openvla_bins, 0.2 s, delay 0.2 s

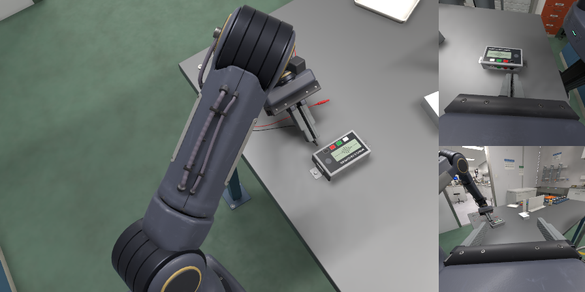R 309 238 592, 9 -86 50, 98 0 -18, 110. L 186 -24 953, 48 86 15, -85 50 -14, 4. Camera 883, -11 -45 -89

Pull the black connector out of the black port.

128 128 128 128 128 128 255 127 127 132 128 128 128 0
